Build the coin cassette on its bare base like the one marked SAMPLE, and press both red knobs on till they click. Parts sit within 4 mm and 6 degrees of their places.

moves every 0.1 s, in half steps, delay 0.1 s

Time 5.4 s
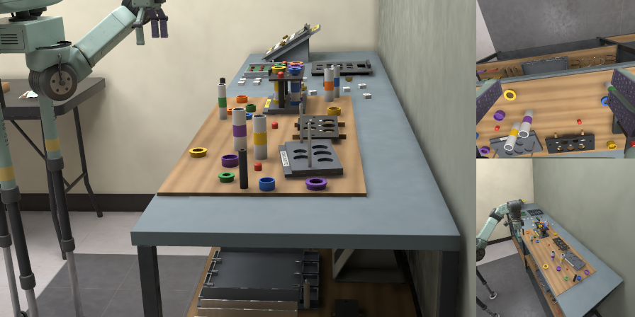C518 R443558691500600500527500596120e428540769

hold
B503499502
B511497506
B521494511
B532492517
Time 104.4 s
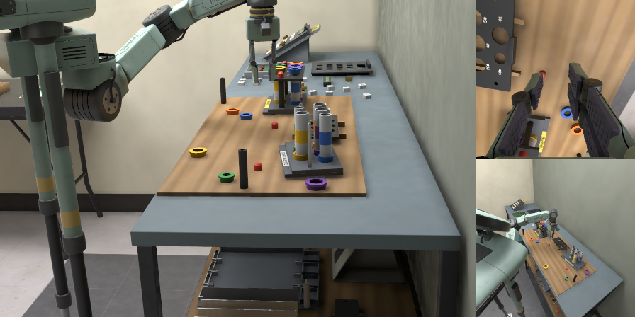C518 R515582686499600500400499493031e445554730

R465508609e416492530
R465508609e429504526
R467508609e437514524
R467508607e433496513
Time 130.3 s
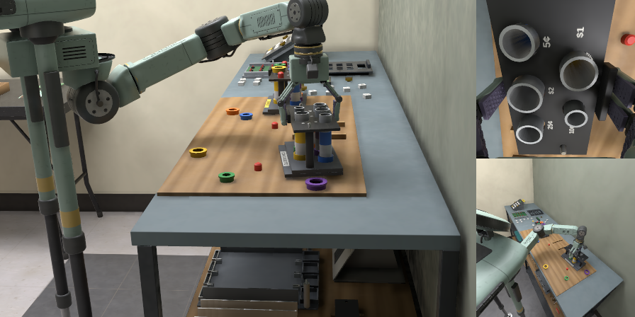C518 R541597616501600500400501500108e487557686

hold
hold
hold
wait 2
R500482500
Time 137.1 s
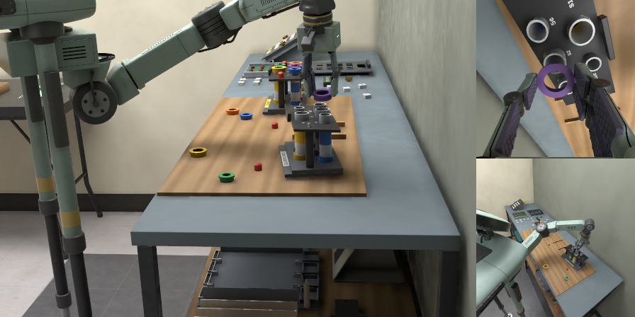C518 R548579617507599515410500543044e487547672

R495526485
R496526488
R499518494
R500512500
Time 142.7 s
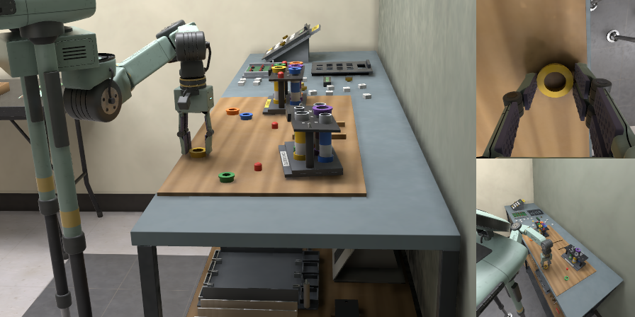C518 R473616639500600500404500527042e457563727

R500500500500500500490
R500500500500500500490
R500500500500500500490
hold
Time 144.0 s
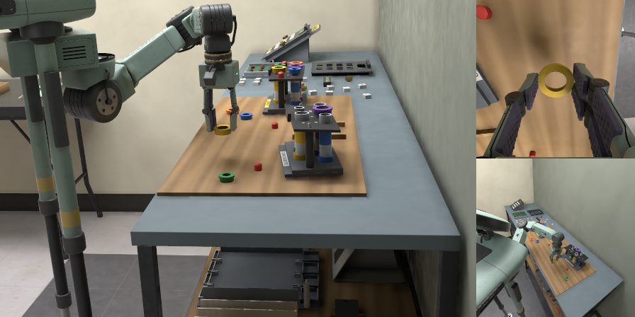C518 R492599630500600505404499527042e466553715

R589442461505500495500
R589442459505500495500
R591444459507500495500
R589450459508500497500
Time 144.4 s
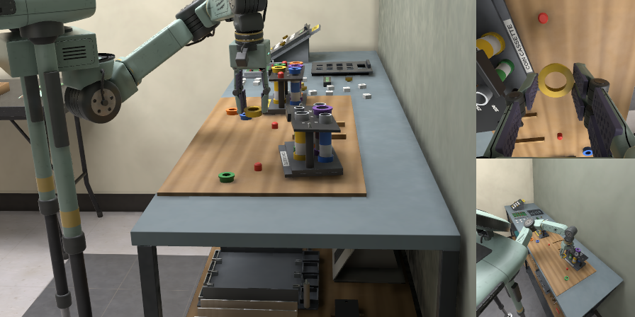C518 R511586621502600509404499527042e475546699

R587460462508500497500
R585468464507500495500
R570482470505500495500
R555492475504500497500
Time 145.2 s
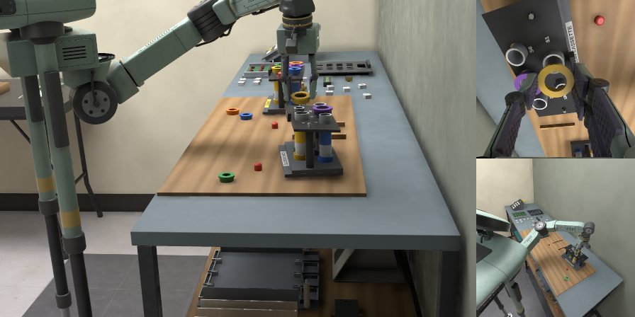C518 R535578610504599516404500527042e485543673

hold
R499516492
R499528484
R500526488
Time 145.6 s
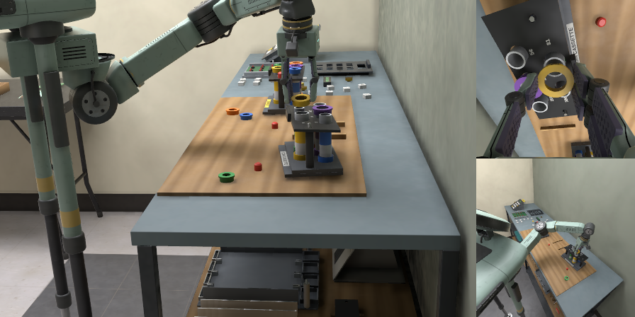C518 R535581609504599516404500527042e486544673

R499518496
R500512500
R500508502
R501502504
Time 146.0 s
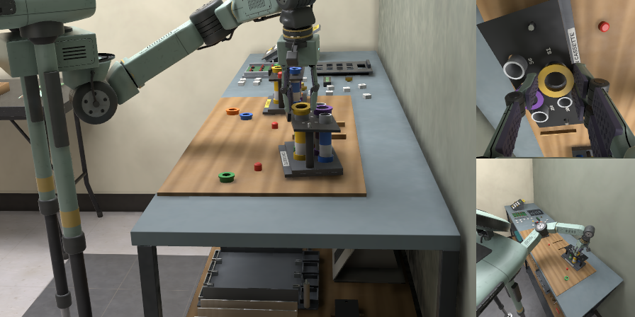C518 R535584608504599516404500527042e486545673

R501500508
R501502506496500501500
R500506502492500501500
R500508502488500502500
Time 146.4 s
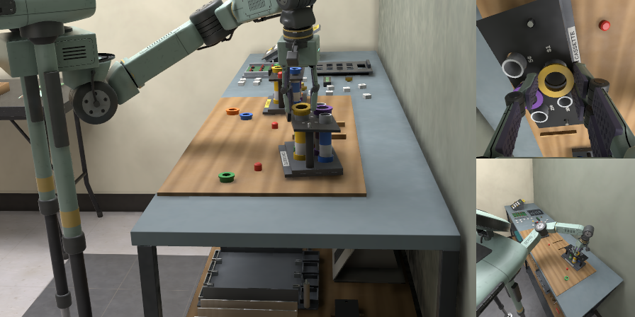C518 R535585609504599514404500527042e486545674

R500508502485500505500
R503510504481500505500
R502510502483500505500
R500506502488500504500
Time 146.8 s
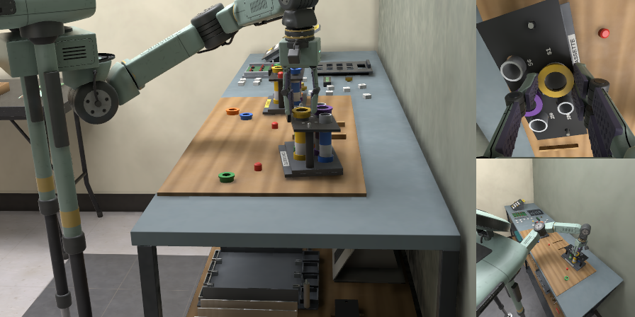C518 R536587610501600503404500527042e486549680

hold
hold
hold
R500500500500500500510
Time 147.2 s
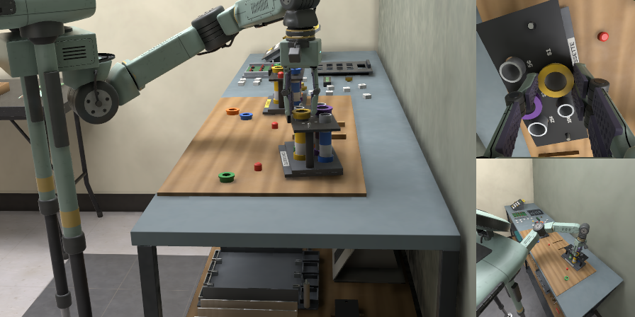C518 R536587610500600499404500527042e486550682

R500500500500500500507
hold
hold
R500490502
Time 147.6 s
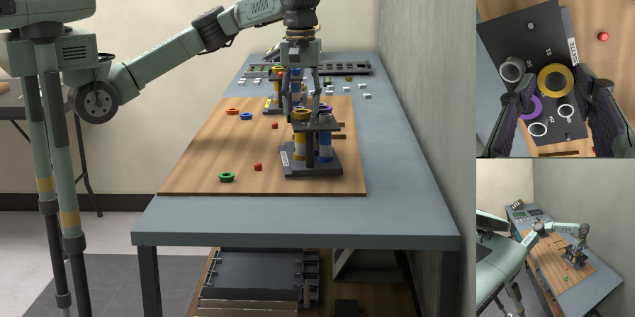C518 R536587610500600499404500527049e486550682

R499470504
R493464521500500500505
R484478553502498500500
R479496582500496500500
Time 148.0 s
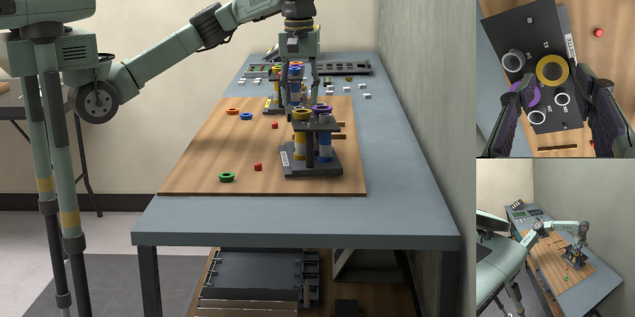C518 R534582615500600500404500526053e484548685

R473508599500496500500
R472516604500496500500
R470518604500496500500
R470518606500494502500
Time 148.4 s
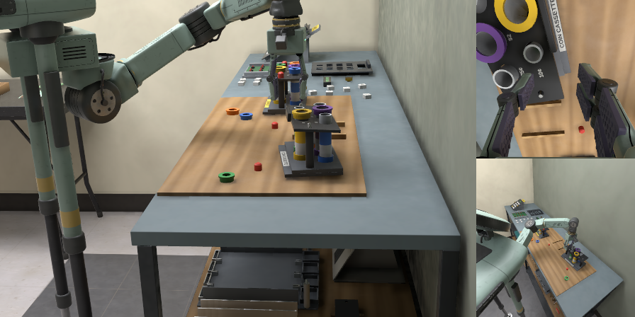C518 R528584637501600499403501523054e474550705

R470520606
R472522602500496502500
R472526602500494502500
R472524604
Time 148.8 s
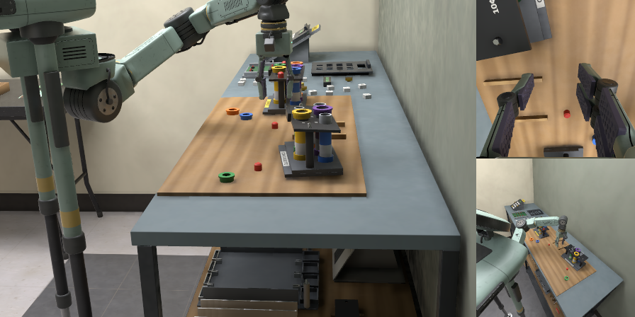C518 R523588656501600499402501520054e464554717

R472524604502496500500e428514556
R470526604502496500500e419500550
R470526604502494502500e420506545
R470526604500494502500e429520540
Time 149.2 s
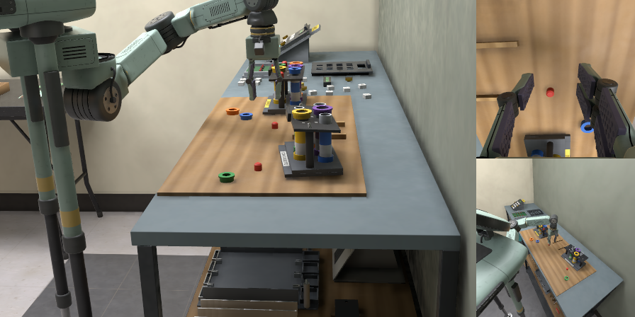C518 R516594681501600500401501516054e445557732

R472526604e424510532
R472524602500496500500e423492523
R470524606502494500500
R473524598
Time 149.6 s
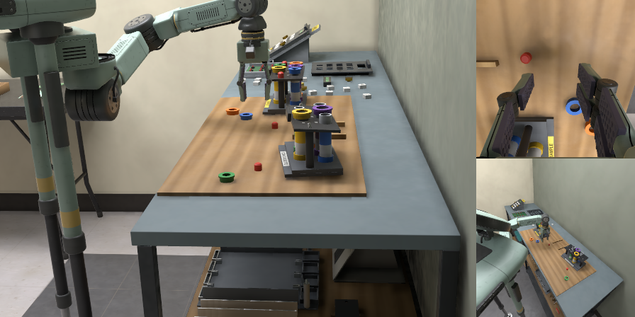C518 R511599701500600499401500514054e432559737

R475524595500496502500
R478522578500496502500
R482522562502496500500
R489522542
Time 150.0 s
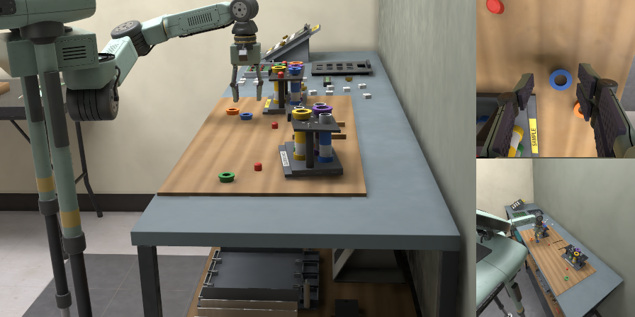C518 R505605721500600499401500510054e420564741

R495516521
R497510509
hold
R500502500
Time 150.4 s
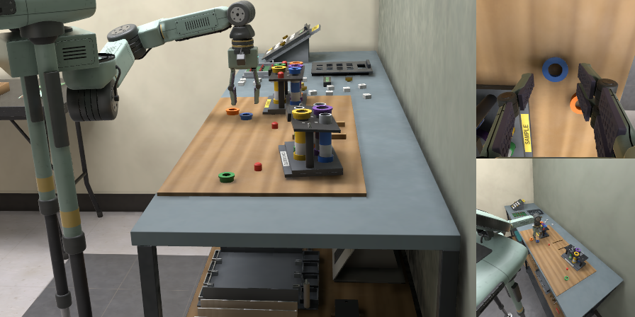C518 R505607724500600500401500510054e418565742

hold
hold
R500514498
R500528498
R500536498
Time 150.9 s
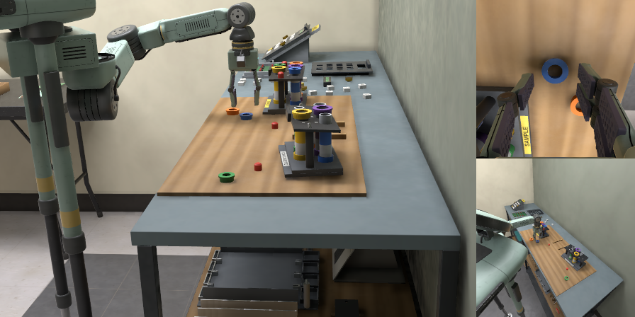C518 R505609724500600500401500510054e418566742

R500534498
R500526500
R500516500500500500460
R500508500500500500460
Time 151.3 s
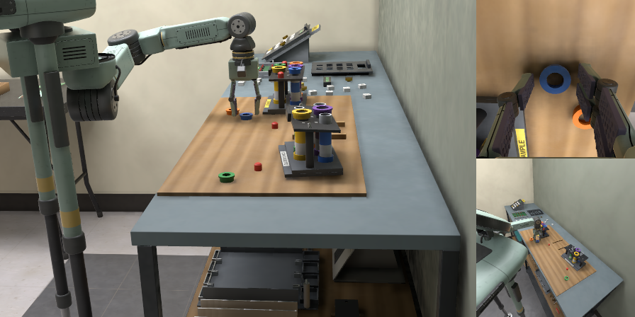C518 R505616723500600500401500510054e417570743

R500504500500500500460
R500502500500500500460
R500500500500500500460
R500500500500500500490
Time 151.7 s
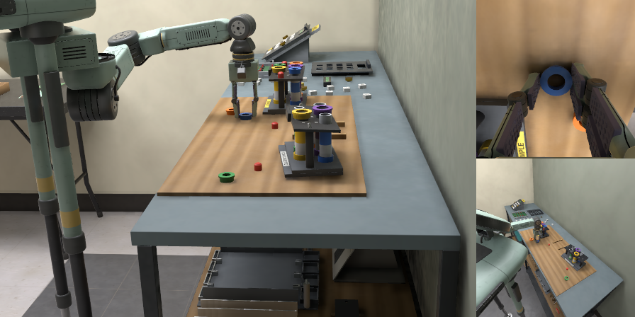C518 R505616723500600500401500510037e417570743

R500500500500500500490
R500500500500500500490
hold
hold
R501482494500498500500
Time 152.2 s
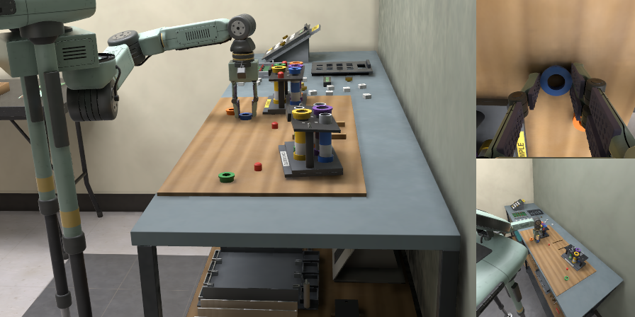C518 R505616723500600500401500510037e417570743

R505464483500496500500
R516458459502494500500
R526462435504490499500
R531464416504486501500
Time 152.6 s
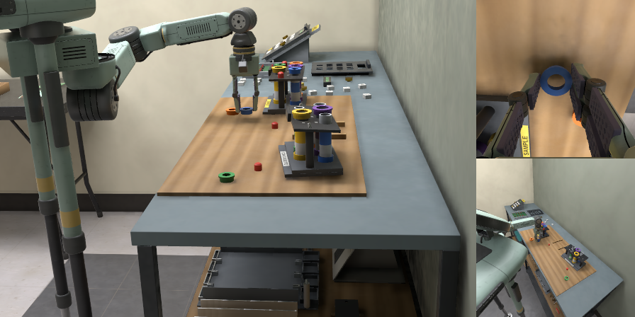C518 R506610719500600501400500507037e420566742

R535464405504484501500
R537464401504484499500
R537464403504484499500
R535464405504484499500
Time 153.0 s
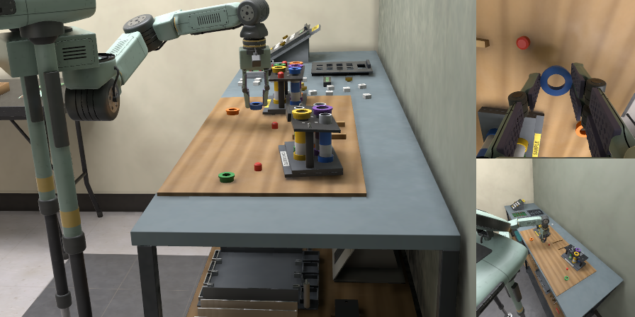C518 R513603700500600505400500496037e433557736

R535466405504484499500
R535466403504484499500
R533466405502484500500
R535464403504484499500
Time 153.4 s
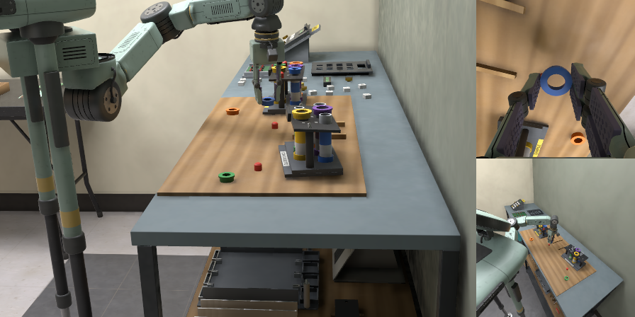C518 R521594677499600508401500483037e452547723

R535464403504484501500e579490435
R537464403504484501500e580498430
R537468403504484501500
R535470405504484499500
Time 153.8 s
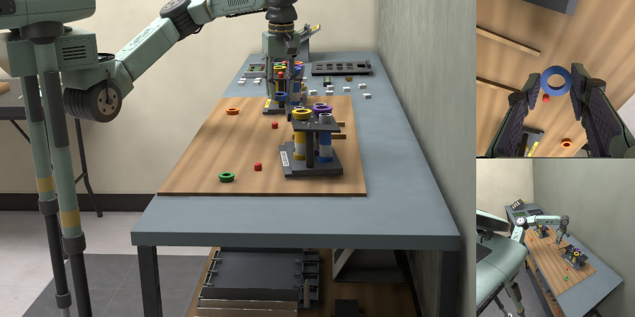C518 R528587658496599511404499472037e465545712

R535470401504484499500
R535478401504484501500
R536482399504484501500
R538484397504484499500
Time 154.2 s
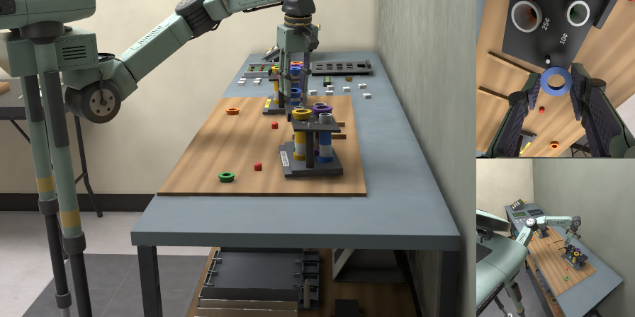C518 R535581638494599513408499461037e477541692

R537486401504484499500
R536486407504484501500
R533490416504486501500
R525496431502488500500e513504403
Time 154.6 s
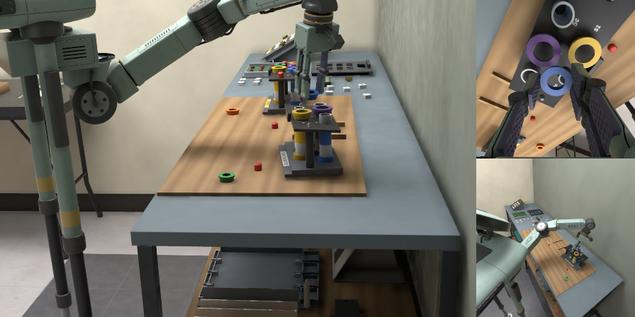C518 R544578614490598516414499449037e487543661

R520502446502490500500e501500419
R513506468
R508510485
R503506495
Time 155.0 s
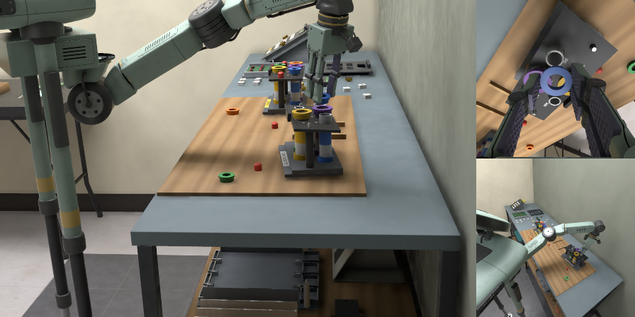C518 R547578604489598517417500444037e487544649

hold
R500500500
R500500502500498500500
hold
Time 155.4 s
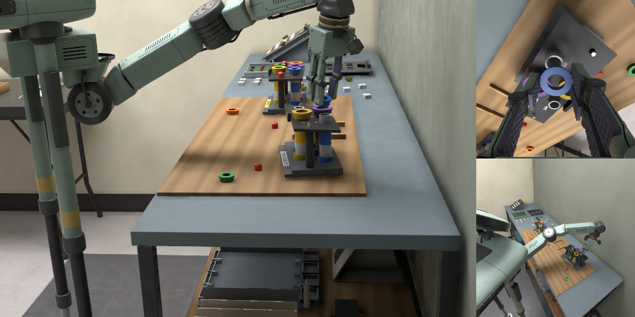C518 R548579604489598516417500444037e487544649

R500500500
R502502498
R507514493
R513526490
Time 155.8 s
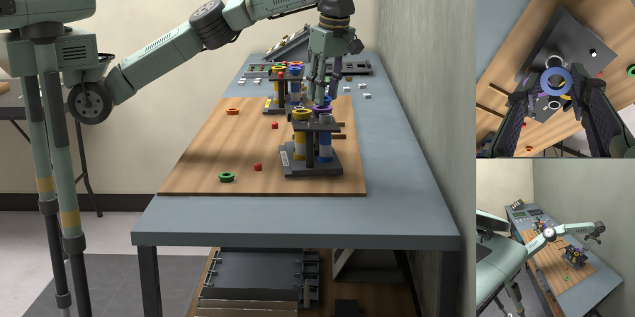C518 R548579603489598516418500443037e488545648

R511526490
R503520495
R500512500
R500506502
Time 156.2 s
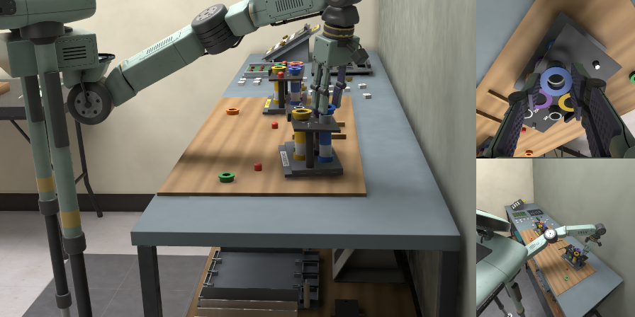C518 R549584602489598517418500443037e489547647

R498502502
R497500505
R497502505498500498500
R499506504493500495500
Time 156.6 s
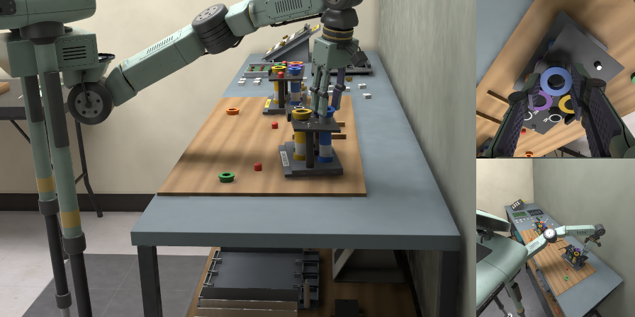C518 R549584603489598516418500443037e489546650

R498508502489500492500
R498508502484500488500
R498508502480500487500
R499508504482500489500
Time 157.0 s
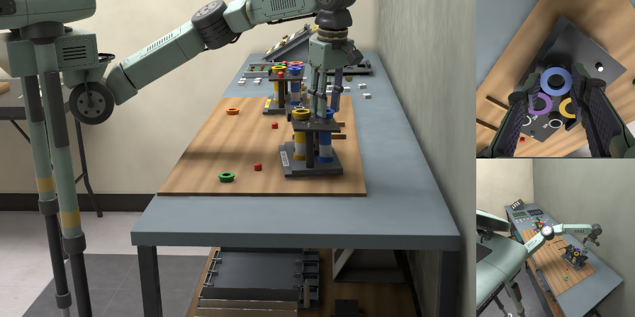C518 R549586603495599509417501444037e488545658

R499504504489500494500
Re501506516
hold
hold
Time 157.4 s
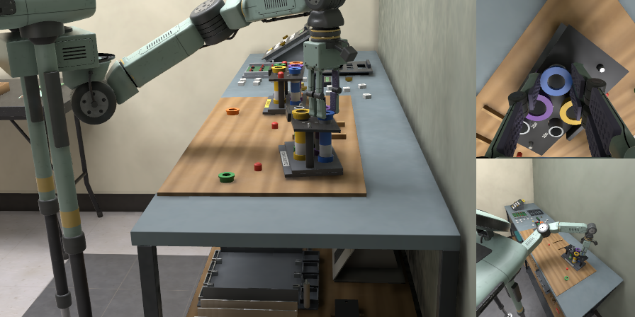C518 R548587604500600500418500443037e487544667

R500500500500500500510
R500500500500500500506
hold
hold
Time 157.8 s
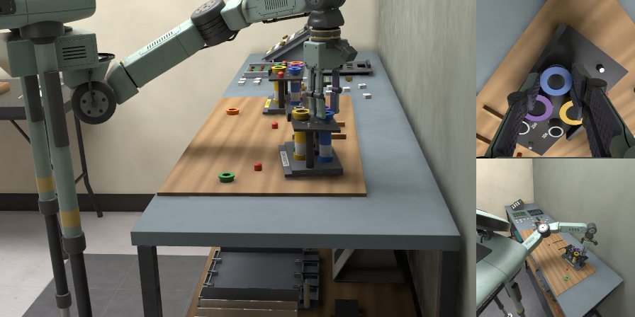C518 R548587604500600500418500443041e487545667

R500498500
R498482498e500502498
R489466498500502500508e502504498
R464470492500506500500e496496513
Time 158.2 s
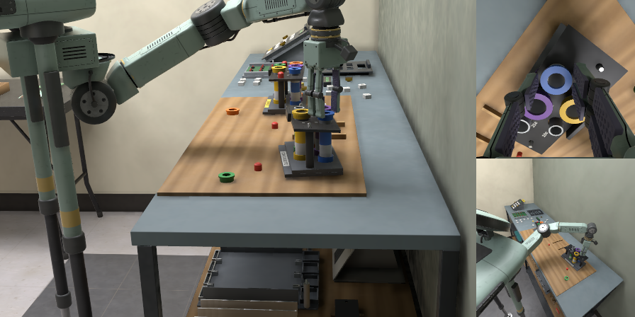C518 R548586604500600500418500443043e487545667

R439482486500512500500
R418496481500516500500e490496538
R407506478500516500500e496512539
R405514479500516502500e498512535
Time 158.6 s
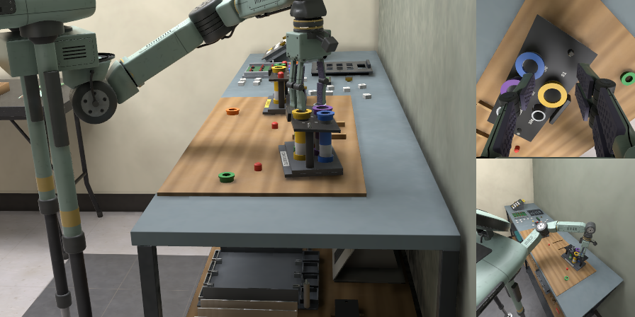C518 R534582600501600500413501451051e486545674

R403520477500516502500
R412534480500516502500
R418550481500516502500
R422558482498514502500
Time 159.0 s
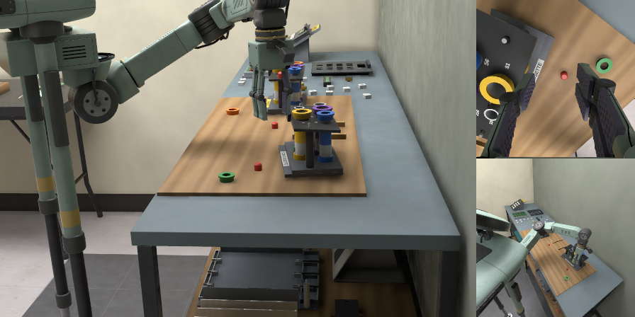C518 R515587596501600500408501462051e485546680

R420560480498514502500e520546509
R426556482500512502500e523550502
R435550484500512502500e516534497
R447544488500510502500
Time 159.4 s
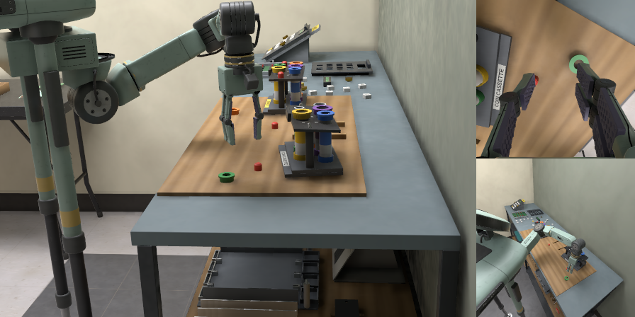C518 R501598593501600500405501470051e488552681

R462538492500506502500
R481528495
R491518497
hold
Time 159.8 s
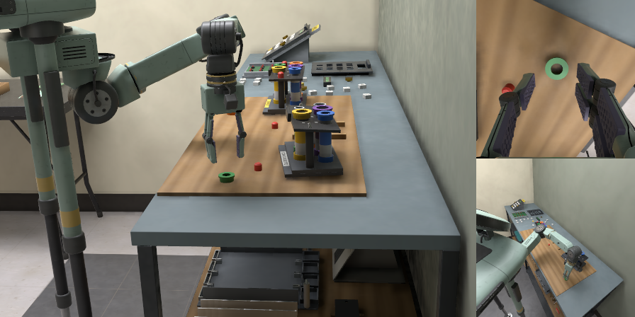C518 R492606591500600500403501475051e489555680

R498502500500502500500
hold
R500500500
R502502500
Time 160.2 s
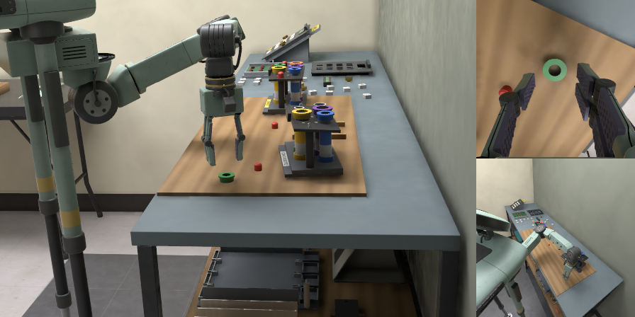C518 R491607591500600500403500476051e489556680

R500516500
R500528498
R500534498
R500532500
